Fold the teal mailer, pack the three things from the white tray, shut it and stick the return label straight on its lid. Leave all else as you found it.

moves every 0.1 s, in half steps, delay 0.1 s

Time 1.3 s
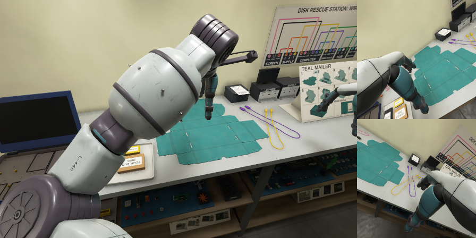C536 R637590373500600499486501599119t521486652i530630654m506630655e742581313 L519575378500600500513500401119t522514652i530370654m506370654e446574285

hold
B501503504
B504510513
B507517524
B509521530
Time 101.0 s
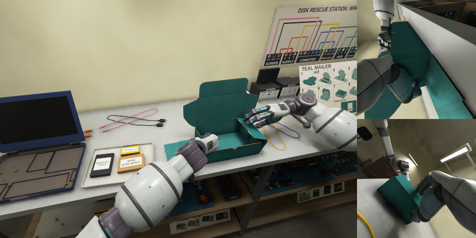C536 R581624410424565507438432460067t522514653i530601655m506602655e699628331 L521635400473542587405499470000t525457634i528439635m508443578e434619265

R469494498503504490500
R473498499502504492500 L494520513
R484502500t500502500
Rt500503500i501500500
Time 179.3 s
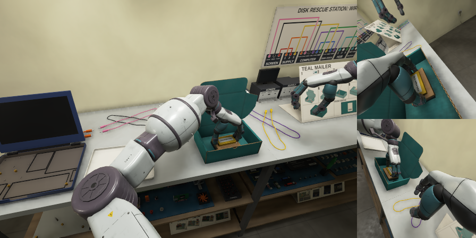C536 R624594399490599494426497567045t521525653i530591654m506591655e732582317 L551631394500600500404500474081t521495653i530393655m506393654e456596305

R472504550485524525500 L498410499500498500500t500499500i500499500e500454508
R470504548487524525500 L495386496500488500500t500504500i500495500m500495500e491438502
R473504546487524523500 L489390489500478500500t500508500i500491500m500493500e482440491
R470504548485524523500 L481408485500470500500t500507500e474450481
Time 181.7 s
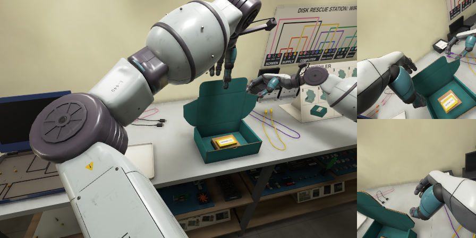C536 R587600440421558481477500597045t521525653i530591654m506591655e706601338 L537561405501600500515500401096t521500653i530384655m506384654e460548305

L519520561501488502500
L512522539
L504510516
R499498498
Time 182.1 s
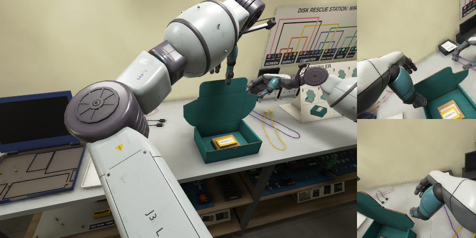C536 R587601441421558481477500597045t521525653i530591654m506591655e706600338 L540564415500600499524499403096t521500653i530384655m506384654e469545312

hold
hold
hold
R501502502
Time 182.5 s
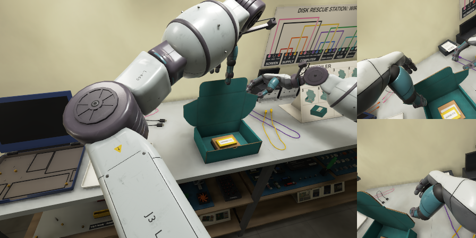C536 R587600440421558481477500597045t521525653i530591654m506591655e706600338 L540563415500600500523500403096t521500653i530384655m506384654e469546312

L500502500
L500502500
R500500500
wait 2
L500504500t500497500i500503500m500504500
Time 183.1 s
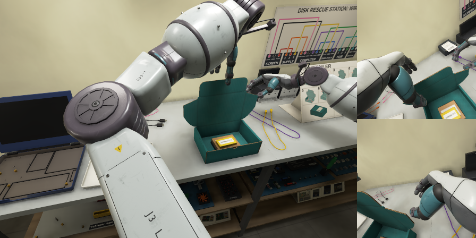C536 R587600440421558481477500597045t521525653i530591654m506591655e706601338 L540564415500600500523500403096t521500653i530384655m506384654e469546312

L500508500t500495500i500505500m500505500
L500512500t500495500m500505500
L502514501t500495500i500505500m500505500
L501514502t500495500i500505500m500505500
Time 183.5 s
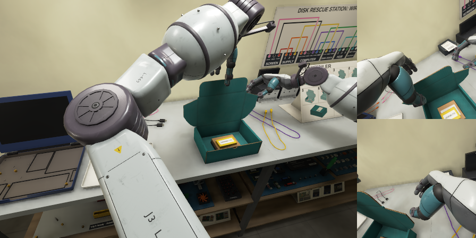C536 R587600440421558481477500597045t521525653i530591654m506591655e706601338 L540566415500600500523500403086t521496653i530389655m506389654e469547312

L499514502t500496500i500505500m500505500
L500514500t500496500i500505500m500505500
L500516500t500496500i500505500m500505500
R499502502 L500518500t500496500i500505500m500505500
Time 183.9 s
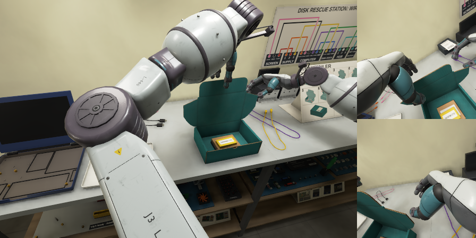C536 R587600440421558481477500597045t521525653i530591654m506591655e706601338 L541569415500600500523500403075t521491653i530395655m506396654e468548312

R499502502 L500520500t500496500i500505500m500505500
L502520501t500496500i500505500m500505500
L502520501t500496500i500505500m500505500
L502520501t500496500i500505500m500505500
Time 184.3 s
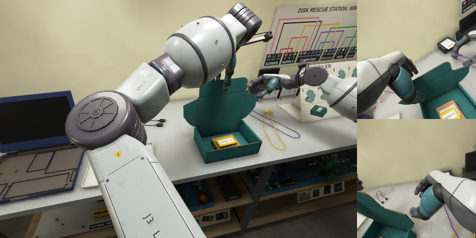C536 R587601441421558481477500597045t521525653i530591654m506591655e706601338 L541572415500600500523500403064t521486653i529401655m506402654e467550313

L500518500t500496500i500505500m500505500e498502499
L499518502t500496500i500505500m500505500
L499518502t500496500i500505500m500505500
L500520500t500496500i500505500m500504500
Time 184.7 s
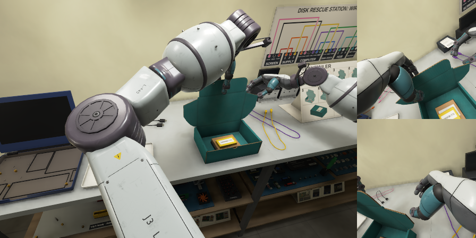C536 R587601441421558481477500597045t521525653i530591654m506591655e706601338 L541576415500600500523500403053t521481653i529407655m506408654e467552312

L500520500t500495500i500505500m500504500
L500518500t500495500i500505500m500504500
L500518500t500495500i500505500m500504500
L500518500t500495500i500505500m500504500
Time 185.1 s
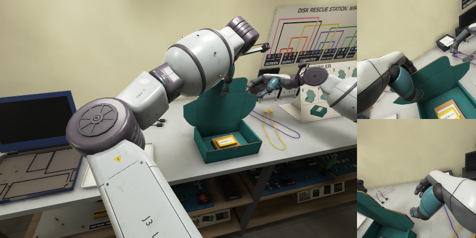C536 R587601441421558481477500597045t521525653i530591654m506591655e706601338 L541580415500600500523500403042t521476653i529414655m506413654e466554313

R498500499 L502520501t500495500i500505500m500504500
L501522502t500495500i500505500m500504500
L499520502t500495500i500505500m500504500
L500516500t500495500i500505500m500504500
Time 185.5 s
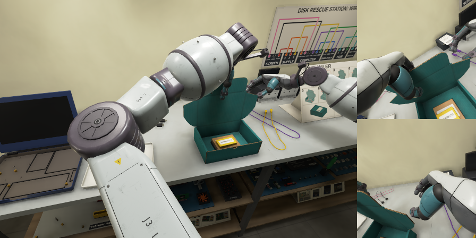C536 R587601441421558481477500597045t521525653i530591654m506591655e706601338 L541585416500600500523500403031t522470653i529420655m506418654e466556313

L500512500t500495500i500506500m500504500
R500500500 L502512501t500495500i501506500m500504500e497500497
L500512500t500495500i501506500m500504500
L500512500t500495500i500506500m500504500
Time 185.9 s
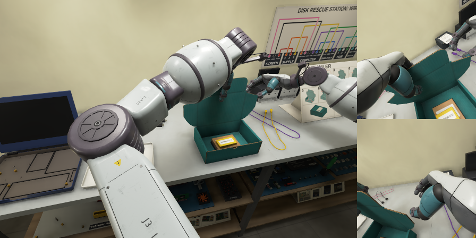C536 R587601441421558481477500597045t521525653i530591654m506591655e706601338 L541587416500600500523500403019t522464653i530427655m506423654e465557313

L500514500t500495500i500506500m500504500
Lt499495500i500506500m500505500
Lt499495500m500505500
Lt500495500m500505500
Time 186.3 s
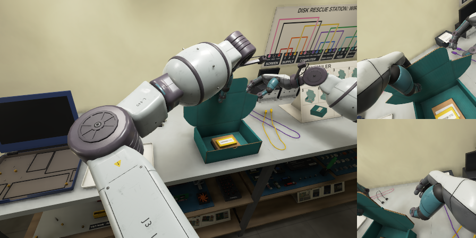C536 R587601441421558481477500597045t521525653i530591654m506591655e706601338 L541589416500600500523500403007t521458653i530434655m506429654e465558313

R500500500 Lt500494500m500505500
Lt500499499m500505500
Lt501489496i499510496m500502498
L500500500t503477491i499518492m500505496
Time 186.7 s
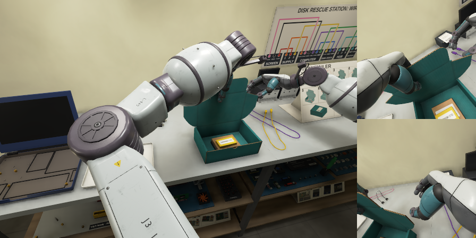C536 R587601441421558481477500597045t521525653i530591654m506591655e705601338 L541589416500600500523500403001t521455653i530434655m506434655e465558313

R498498499 L501498498t504468486i498523489m501507495
Lt504469487
Li497522490
hold
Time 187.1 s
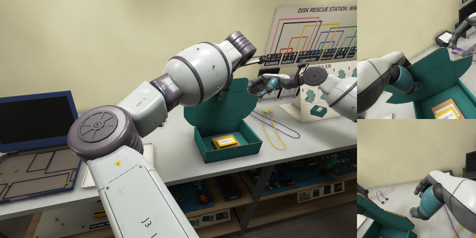C536 R586600441421558481477500597045t521525653i530591654m506591655e705601338 L541589416500600500524500403000t522453653i532436655m507435653e465558313

hold
R501500498 L498514499
R501500496 L498528499
R500500494 L499536498
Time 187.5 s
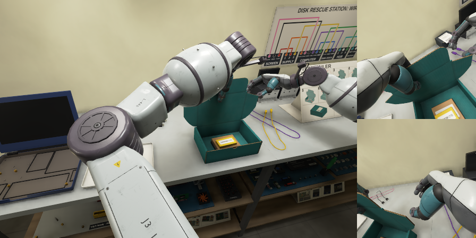C536 R586600440421558481477500597045t521525653i530591654m506591655e705601338 L541590416500600501524501403000t521453653i530436655m507435653e465559312

R500502494 L500542500
R501506482 L499542504
R503506468
R503504453e538494473
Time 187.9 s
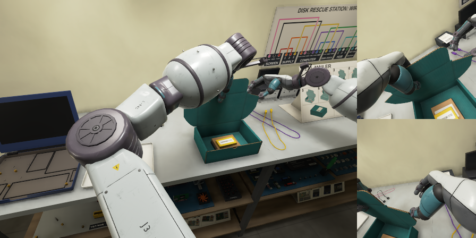C536 R587600436421558481477500597045t521525653i530591654m506591655e707601337 L541590415501600502524502403000t521452652i530436655m507435652e464560312

R498500448e538492473
R488502447e531494477
R476504450t501496501e518496486
R461504460e505498495
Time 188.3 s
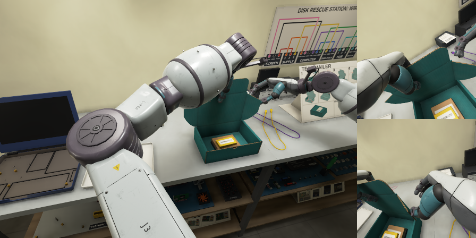C536 R586599425420558482477499597043t521528653i530591654m506591655e714600331 L541590415500600502524501403000t521452652i530436655m507435652e464560312

R452506470t501495501e492500506
R442506484t501495501e479502517
R438506498t501495500e468502525
R435504509t501496500e461504529
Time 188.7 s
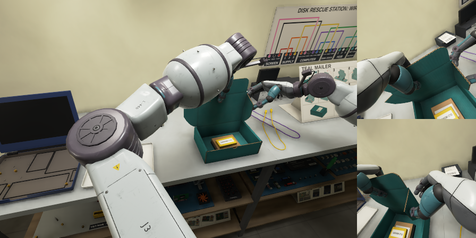C536 R576599418421558481477499597046t521525654i530591654m506591655e714600332 L541590415500600502524501403000t521452652i530436655m507435652e464560312

R439506519e456502532
R444506524
R453506527t502501500
R471506521
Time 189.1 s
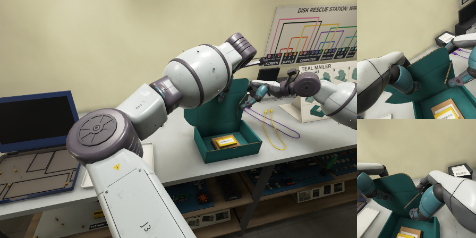C536 R565600421421558481476500597050t520521653i530591654m506591655e705600338 L541590415500600502524501403000t521452652i530436655m507435652e464560312

R493506511t502503500
R519504497t502504500
R540504484
R554502486t501504500
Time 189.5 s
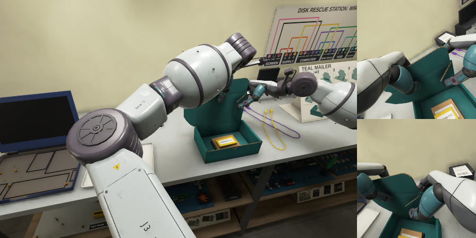C536 R565600421421558481476500597048t522522653i530591654m506591655e703601340 L541590415501600502524501403000t521452652i530436655m507435652e464560312

R558502491t500504500
R560504502e541494470
R554506508e537494473
R535504510t499500500e521494485
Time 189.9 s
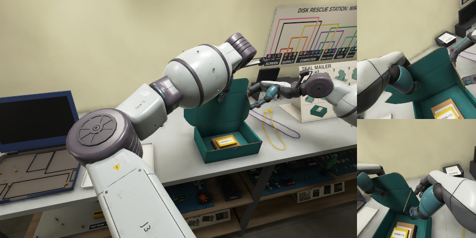C536 R577599418421558482477499597045t523526653i530591654m506591655e712600333 L541590415500600502524501403000t521452652i530436655m507435652e464560312

R512506508t499499500
hold
hold
hold
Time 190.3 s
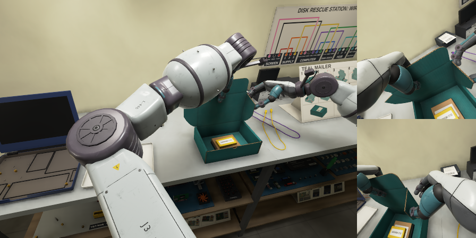C536 R580599419421558481477500597045t522525653i530591654m506591655e715599331 L541590415500600502524501403000t521452652i530436655m507435652e464560312

hold
R497508510
R497510512
hold
hold
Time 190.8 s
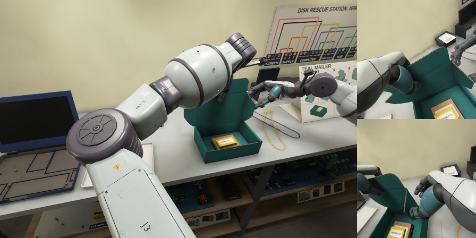C536 R580600419421558481477500597045t522525653i530591654m506591655e714600331 L541590415500600502524501403000t521452652i530436655m507435652e464560312

hold
R500490506501500498500t500503500i500498500m500497500 L499530504t502482493i499514494m500504498
R502474509502500494500i500499500m500499500 L498520506t500497499i500502499m500501500
R503456511501502488500t500510498i499495499m500497499 L498510506498502501500t500501500i500499500m500499500e502494501
R502450509502502486500t501515497i499491499m500495499 L495496503499502498500
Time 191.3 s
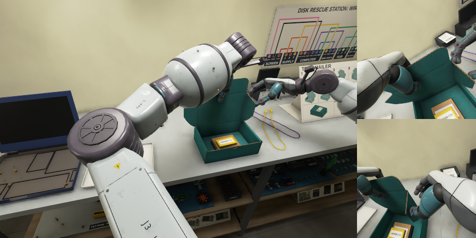C536 R580596420422560482477499597041t522528653i530590654m506589654e714598332 L541590415500600501523501403000t521454652i530435655m507434653e465560313

R503442505504502485500t500499500i500501500m499500500 L472464496501502488500i500499500m500499500
R503442505504500485500i500502501m500501501 L445442489504502476500t500500499m500499500
R498446508506500479500e477448523 L420448482508500469500t500503500i500496500m500496500e426518438
R489456511505500472500 L410476480510500465500t500508500i500488500m500491501e420536430
